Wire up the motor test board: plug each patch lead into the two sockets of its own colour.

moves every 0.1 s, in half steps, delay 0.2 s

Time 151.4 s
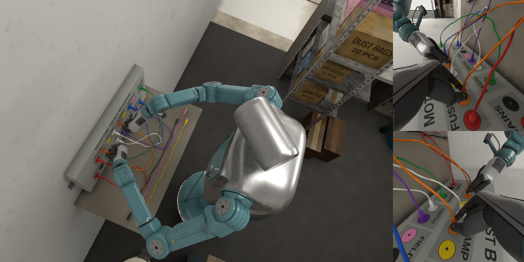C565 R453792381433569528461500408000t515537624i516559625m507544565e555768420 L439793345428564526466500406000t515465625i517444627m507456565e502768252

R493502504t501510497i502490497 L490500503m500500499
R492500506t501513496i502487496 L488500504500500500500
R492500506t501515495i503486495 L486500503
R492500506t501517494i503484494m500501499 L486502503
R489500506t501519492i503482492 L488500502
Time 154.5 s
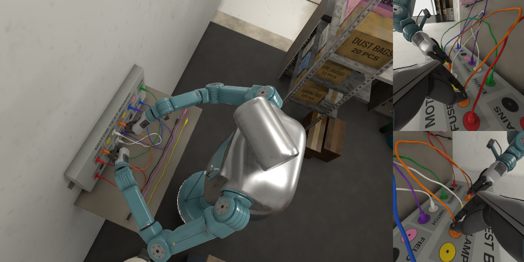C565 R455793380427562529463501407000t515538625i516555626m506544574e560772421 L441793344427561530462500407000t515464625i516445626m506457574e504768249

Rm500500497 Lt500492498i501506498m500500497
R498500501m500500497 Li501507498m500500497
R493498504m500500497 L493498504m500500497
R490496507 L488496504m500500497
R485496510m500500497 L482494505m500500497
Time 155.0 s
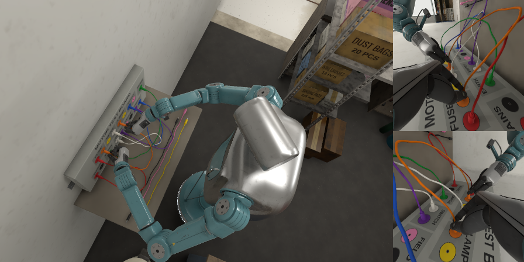C565 R455793380427562529463501407000t515539625i516554626m506544569e560772421 L441793344427561530462500407000t516462624i516445626m506456570e504768249

R481498515 L474496507
R475498517 L467496506
R473498521m500500497 L464496505m500500501
R474498523 L470500507
hold
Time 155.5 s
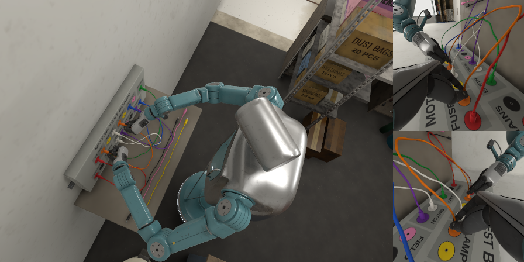C565 R454792380427563528464500407000t516539625i516554626m506544566e558770421 L439792345428562530462501408000t518462624i517445626m506456567e502767251

Rm500501499
hold
hold
R496496509502506504500 L495496498499494503500t498495498i500505498
R518490495502512504500t499509496i501491496m500500502 L519490492501490502500t499498499i500502499e520516483
R547478482498522501500t499498499i500501499m500498507 L548480479502480499500t501502500i500499500e534526475
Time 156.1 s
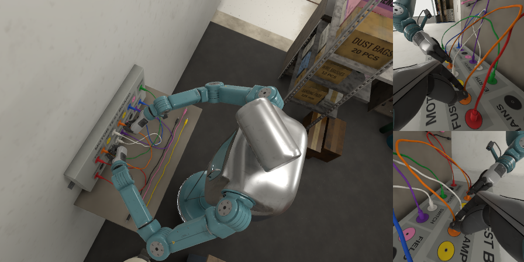C565 R454792380428563529463500407000t517539625i516555626m506545563e558770421 L439792345427562529463500407000t517461624i517445625m506456568e502767250

R575462474497532499500t499490500i499508499m500499507 L570468466501468497500t501506501i500494501m500500502
R587458490497538499500t500487501i499511500m500500504 L567460447501462497500t499511501i499489501
R578466516497540499500m500500502 L545470436503460496500m500500502
R569480536497540499500t500496500m500500502 L525484426503462496500t498506500m500500502
R568488548497540499500 L516490419503462496500i499497500m500500502
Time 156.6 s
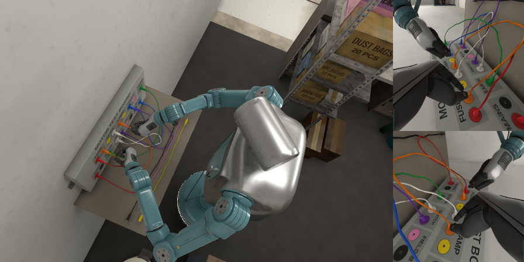C565 R469785378436563544442499418008t515531624i515563625m506544570e567780417 L452785335423563512485501401005t517468625i516439626m506456570e513773243

R569494554497540499500m500500502 L514494414501462497500m500500502
R567498560497540499500m500500502 L510498416501462497500m500500502
R566500561497540499500 L506502416500462496500m500500502
R564500561496540497500m500500502 L505502414502462495500m500500502
R563504560496540497500m500500501 L506504416503462496500
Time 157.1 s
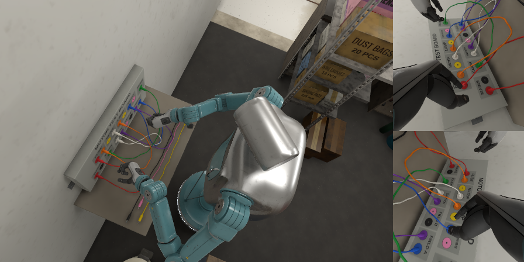C565 R489783394457566562416496446011t515529624i515566625m506544573e578785417 L456783310426566484524503403011t516471624i515435626m506456573e523774233

R560510554499540498500 L507512422501462497500e541510483
R554524546499540498500 L507528435500462496500
R546540537496538497500 L507542449500462496500
R535558524496538497500 L507560462501462497500
R526572516497540499500 L507574474501462497500
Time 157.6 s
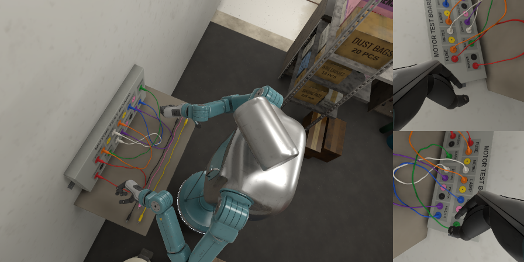C565 R505788407482568571402497478011t515528624i515566625m506544574e587789416 L458789290438569462555503417011t516471624i515435626m506456574e533777229

R523582509497538499500 L508584480501462497500
R521586505497538499500 L508586485501464497500
R519588506497538499500 L509588486501464497500
R518586504497536499500 L507588487503464496500
R516580505497534499500 L507580487503466496500
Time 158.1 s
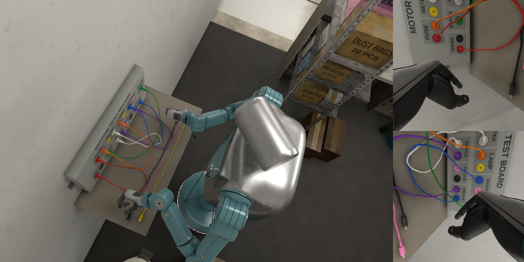C565 R512809410508571570401497514011t515528624i515566625m506544574e594794405 L461810284456571444580502440011t516471624i515435626m506456574e545788240

R513570504497530499500 L505570488501470497500
R511552503497522499500e495502482 L504552491501478497500
R508534503497514499500 L503534494499486498500
R504516500 L501516497
R502506499500502500500 L500504500500498500500
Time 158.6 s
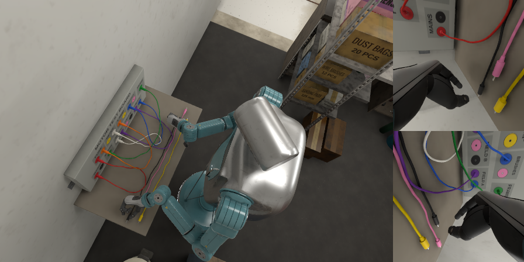C565 R516825411524572565407499536011t515528624i515566625m506544574e594795399 L463826281472572437592501460011t516471624i515435626m506456574e549793250

R500500500
hold
L500500500
hold
R500508500502500499500 L502508499498500501500
R498520501507498496500 L502520499495500503500
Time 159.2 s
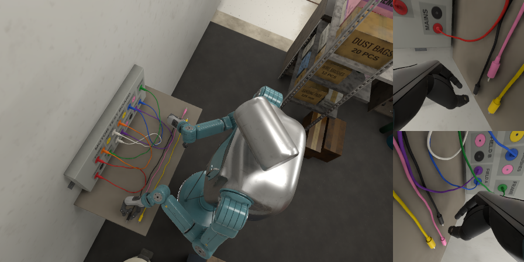C565 R517826411526572565408499538011t515528624i515566625m506544574e594795398 L463827281473572436592501462011t516471624i515435626m506456574e549793251

R497532499511498494500 L503532501489500506500
R497538499513498495500 L503538501485500506500
R500536500513498495500 L501538502487500505500
R500528500509500495500 L501528502491500505500
R499518498505500497500 L501518502495500503500
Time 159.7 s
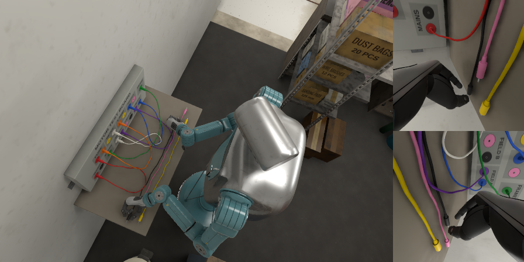C565 R517834411528564572407499537011t515528624i515566625m506544574e592796396 L464835281471564429592501462011t516471624i515435626m506456574e550794253

R499508498
hold
Rt502500500
hold
Rt502504500i500495500 Lt501495500i500506500
R500504500 L499504498
Ri500495500 Lt501495500i501507500
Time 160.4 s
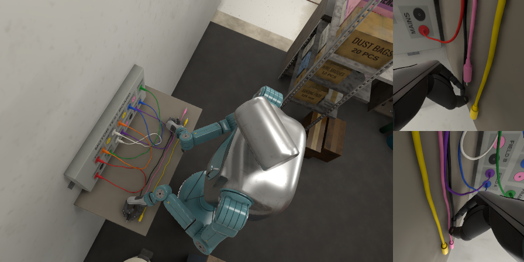C565 R516836411529562573407499537011t513528624i515566625m506544574e591795395 L464836281470562428592501462011t514472624i515435626m506456574e550794255

Rt502505500i501494500 L501506497t501495500i501509499
Rt502506500i501493500 Lt501495500i501509499
R501504502i501492500 Lt501495500i501510499
Rt502507499i501491499 Lt501495500i502510499
Rt502508499i501490498 Lt501496498i501509497
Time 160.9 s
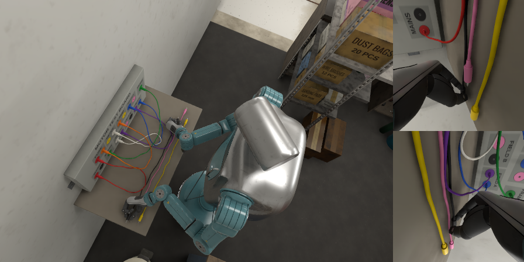C565 R516836411528562573407499537005t513531625i515560627m506544574e591795395 L463836281469562428592502462002t514465625i515440627m506456574e550794254

Ri502489497 Lt502492497i502513495m500500497
Rt502504499i501492498 Lt502488495i503516493
R508492498t503509497i502487496m500500498 L509494495499500498500i503516494m500500497e499498489
R516468492502500499500t503514496i503483495m500500497 L518470495m500500497
R532444483504500498500t503513496i503485495m500500497 L534444491496500500500t501490497i502513496m500500497
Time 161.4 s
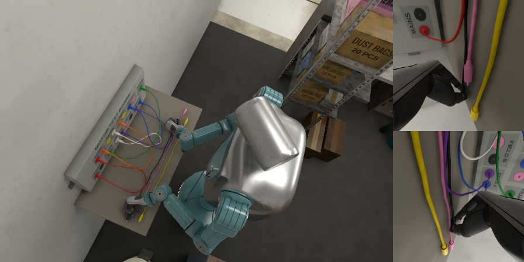C565 R517835411528562573407499537001t513533625i516555627m506544574e592796396 L464836281469562428592501462000t515465624i516443626m506456572e550794254

R554430469507500496500t502509498i502490497m500500497 L558430486494500501500t501493499i501509498m500500497
R568424462509500495500m500500497 L575426483493500504500i501508498m500500497
R568420458510500497500t502511497i501491497m500500497 L581424482491500505500t501491498i501509497m500500497
R545412465510496497500t502513496i501490496m500500497e522502473 L563418494488504504500t501489497i502510497m500500497
R506404477507492496500t502514496i501488496m500500497e504502455 L525408514490508503500t501488496i502511496m500500497
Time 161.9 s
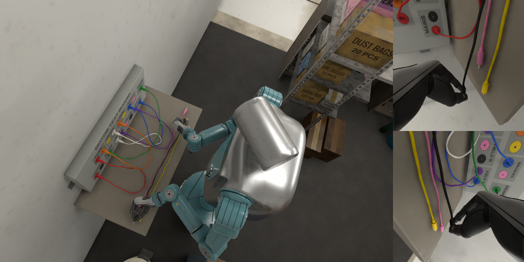C565 R530817403529557577407499536002t514531625i517553626m506544569e600797394 L479818277467558425592501461001t515466625i516443626m506456567e560792246

R469404492505488497500t502514496i501486495m500500497e469500462 L485410532495514503500t501487496i502512496
R439410505504484498500t502515496i502484494m500500497 L453422545498518501500t501486495i502514495m500499498
R421422510502478499500t502513496i502487495m500500497 L438436555497524499500t501488496i502512496
R414432509500472500500t502510498i502491497m500501498 L438450562499530498500t501493498i501508498e425500526
R414448504500466500500t502509498i502492497m500501500 L446466565501536497500t501494498i501507498m500500501
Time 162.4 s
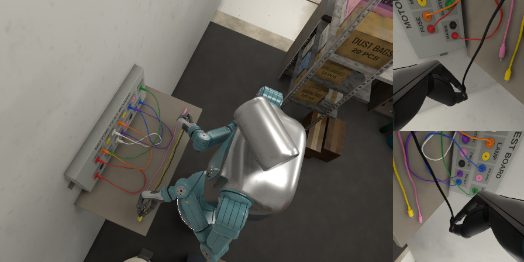C565 R523795401521554581403499525001t514532625i516553626m506544565e591796388 L476798285457554427587501450001t515465625i516443626m506455564e551793250

R420464501499462498500m500500501e449484536 L455480560502538499500t501493498i501508497
R426478500497462499500t501510498i501490497e461484543 L463490558502538499500t501491498i502510497
R431488502497460499500t501511497i501488496 L466496556501538497500t501489497i502510497
R435498500497460499500t502512497i502486496m500500499e482486548 L467500553501540497500t501488496i502511496m500500499
R441506499497460499500t502513496i502485495m500501499e482480568 L468504551501540497500t501488496i502513495
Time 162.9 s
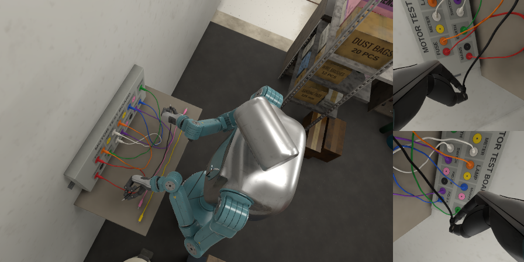C565 R501784402495555583400501494002t514533625i517554626m506544564e579792396 L463792302437555445566500425001t515465625i516443626m506455564e538791251

R446514501497460499500t502514496e490476575 L470508550501538497500t501487496i502514495
R453522504496460497500t502516495i502486494 L470510547501538497500m500500499
R461534507495460498500 L471516540501538497500
R468542508496462500500 L472526533503540496500
R473552509497462499500i503485495m500500499 L472534528503540496500
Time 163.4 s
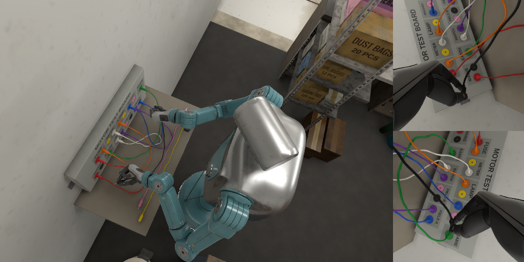C565 R485787402467557575409502459002t513532625i516553626m506545563e578787412 L454794316424557469536498407001t515465625i517443626m506455563e528786247

R478560509496460497500 L473542521501540497500
R481566510496460497500 L474550516501540497500
R482566509497460499500 L474554511501538497500
R479564507497460499500 L474556511500538496500
R476562501496460497500t505514496 L477554517500540496500i502515495
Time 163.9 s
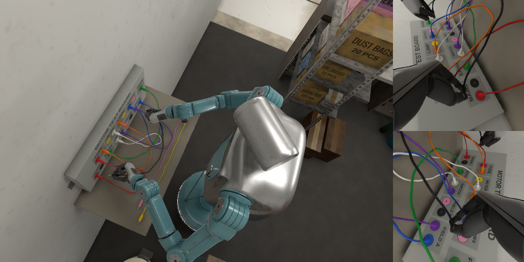C565 R478802403444559558429502430001t512533625i519552626m506545562e584783425 L446804323420559498501499400001t515465625i517443626m506455563e520776238

R472554499496462497500t505515496 L479548520501538497500
R470544495496466497500 L482540525503532496500
R474532493497472499500 L484530522500526496500e434436521
R478522493497480499500 L485520515501518497500e450452521
R484512495499488498500t504515496i499487495 L491512509499512498500e471472518
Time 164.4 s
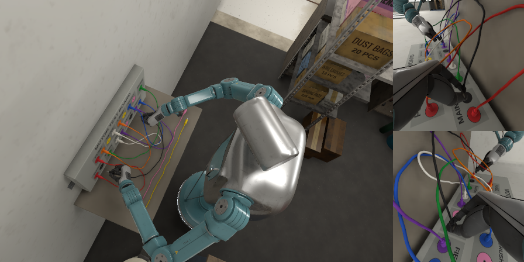C565 R469817402428561534458500409001t512532625i519552626m506545562e578772435 L440817330425561525468500405001t515465625i516444626m506455563e503761239

Rt504511498i499491497 Lt501490497i502512496e488488511
R499500498500498500500t504510498i500492498m500500501 L502500504t501493498i501509497
Rm500499502 Lm500500501
Rm500499503 Lm500501502
Lt500492498
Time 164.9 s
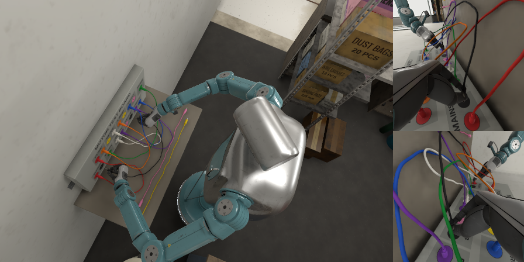C565 R467818401427561530463500407002t513531626i517552626m506545563e574769436 L439819331427562529463500407001t515466625i516444626m506455563e500757242

hold
L503500501
hold
L501500502
hold
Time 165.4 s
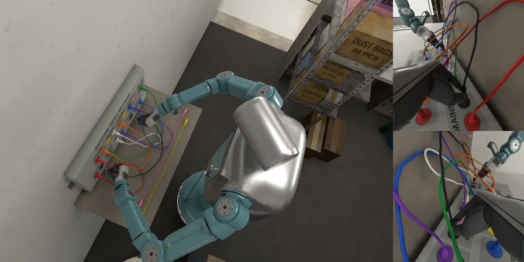C565 R467818401427562530463500407002t513531626i517552626m506544565e574769436 L439819331427562529463500407001t515466625i516444626m506456565e500757241

hold
R490500498496510493500 L495500503
R478502498495520487500 L489500506499498498500
R474502498493526483500 L488502506
R475498500494524485500 L487500505499498498500
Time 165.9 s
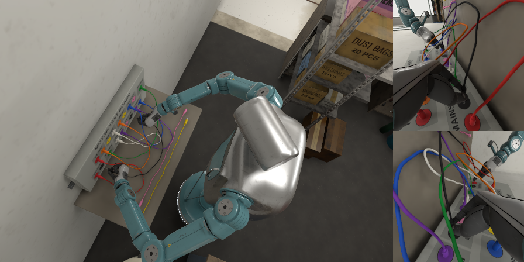C565 R465819401432566533456500410002t513531626i517552626m506544565e572771433 L439819332427562529463500407001t515466625i516444626m506456565e499757243

R485498501495516491500 L493500504
hold
hold
hold
hold
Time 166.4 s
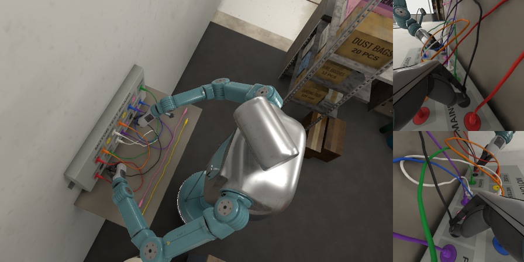C565 R462819401441571538446501416002t513531626i517552626m506544565e568772429 L437819333428563528464500407001t515466625i516444626m506456565e499757244

hold
L499500498
hold
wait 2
R500498500502496504500 L496500502501498497500
R502496499504494507500 L495500503501496497500
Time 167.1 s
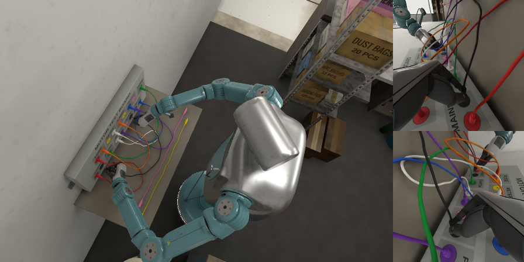C565 R462819401441571538446501416002t513531626i517552626m506544565e569772429 L437819332428563528464500407001t515466625i516444626m506456565e499757244

R502496499505494509500 L495500503499496498500
R500498500505494509500 L495500503499496498500
R496498500 L491500505e490492507
R492500502 L491500505
R490500503 L490500503
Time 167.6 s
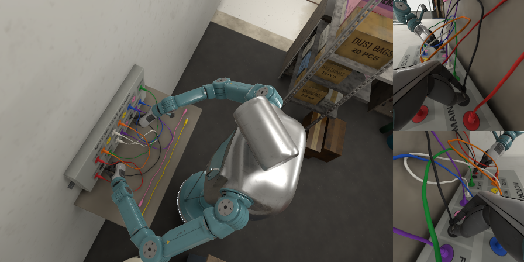C565 R462818401435566538450501413002t513531626i517552626m506544565e570773430 L435819333428564525467500406001t515466625i516444626m506456565e497756246

R491500505 L492500502
L496500502
hold
R498500501t502513497i501491497
Rt502512497i501492497
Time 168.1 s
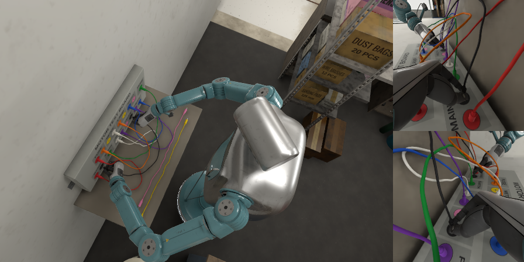C565 R461818402435566538450500413002t513531626i517552626m506544565e569772429 L434819334428565525467500406001t515466625i516444626m506456565e497756247

Rt503515496i502489496 L498500501t501490497i502510497m500500501
R496500502t503520494i503484494 L495500503t501488496i502512496m500499500
R493500504t503523493i503483493m500501499 L493500504t501487496i502513495m500499499
Rt503520494i502485494m500501498 L492500502t501486496i502514495m500499498
R493502504t503523493i502483493 Lt501484495i502516494
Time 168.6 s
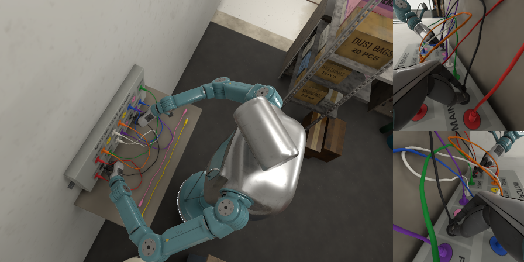C565 R460818402435566538450500413001t513531626i518550625m506544565e568772429 L433819334428564526467500406001t516466625i516444626m506455565e497757247

R491502505t503525492i503481491 L492500502t501482494i503518493
R489500506t504527491i504478490m500500499 L490500503t501480493i503521492
R489500506t504529490i503476489 L488500502t502478492i504523490
R488500506t504529489 L490502503t502476491i501524489
R488500506i505475488 L491500505
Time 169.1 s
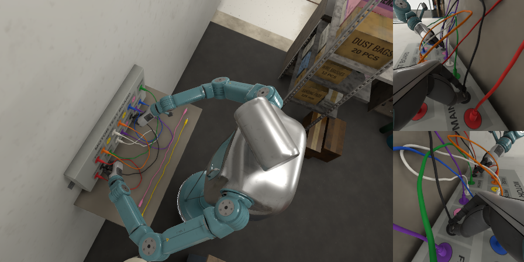C565 R459818403435566538450501413001t513532625i517551625m506545563e567771429 L432819334428565525467500406000t515465625i521445627m506455563e497757248

R489500508 L487498505i502524489
R489500508 Lm500500499
R489500508501500502500
Rt505524491i504481490
R498508505t506515495i503487494
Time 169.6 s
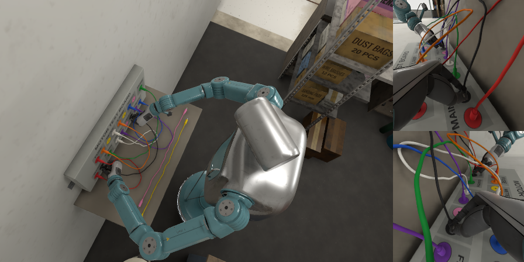C565 R458817403434565537451500413000t511539624i518545624m506545563e566770429 L432819334428565526466500406001t515466625i517445626m506455563e497758249

Rt505510498i501493497m500499502
Rt505507499i501496499m500499503
Rm500499504
R497506504t504504499i500500499m500500504 L492500502t502481493i502517492m500501503
R497504504t504498499i498508501m500500506 L494500501t501493497i500504497m500502507
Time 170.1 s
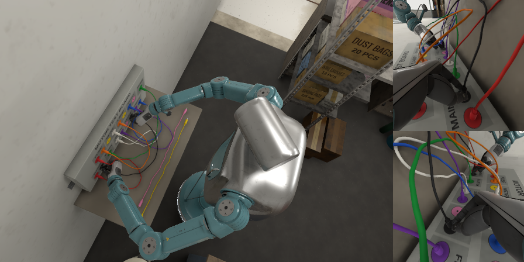C565 R458817403434565537451500413000t511538624i518546624m506544566e566771429 L432819334428565526466500406001t515466625i517445626m506455562e497758249

R498502501t504495500i498515502m500500506 L496500500t500501499i499495499m500501510
R502502499500498500500t503495500i497517502m500500505 L500500500t500502500i499494500m500500505
R518510495501492502500t502496501i498511500m500500503 L509502500501502502500t500502500i499494500m500500502
R534518496502486504500t502497500i499504499 L521506496502504504500m500500502
R536518495503482505500t503498500 L525506491502506504500t500501500i500499500
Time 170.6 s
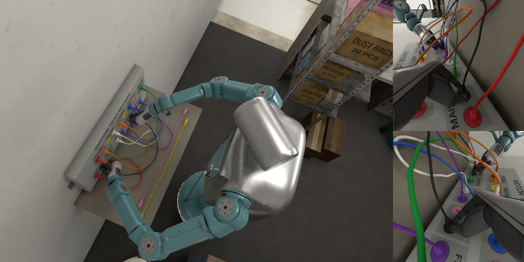C565 R458817403434565537452500412003t513533624i516560626m506544573e567770430 L432819334428564526467500406004t515467624i516440625m506456571e497758248

R526510493503482505500 L520502492502506504500m500500502
R513502495502490504500 L512502494i500501500m500500502
Rt500501500 Lt500499500
hold
Rt499501500
